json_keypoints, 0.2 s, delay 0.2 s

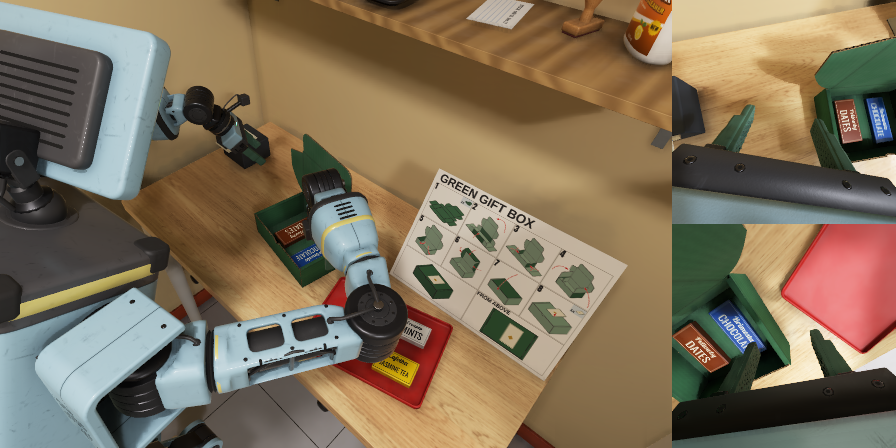R 521 -223 119, 1 1 -100, -59 -81 -1, 63. L 671 118 175, 47 -35 -81, -61 -79 -1, 70. Base. Camera 4 -619 902, 56 40 -72, 58 -82 0
{"right": {"points": [519.8, -223.3, 239.0, 545.6, -188.9, 119.5, 496.6, -256.1, 118.6]}, "left": {"points": [614.8, 160.0, 271.8, 644.1, 82.0, 174.5, 698.8, 153.5, 175.2]}, "base": [0.0, 0.0, 0.000]}

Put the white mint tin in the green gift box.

{"right": {"points": [503.4, -309.3, 238.3, 537.8, -284.5, 118.6, 471.1, -334.1, 118.0]}, "left": {"points": [615.0, 160.2, 271.7, 644.4, 82.1, 174.3, 699.0, 153.7, 175.1]}, "base": [0.1, 0.0, 0.000]}
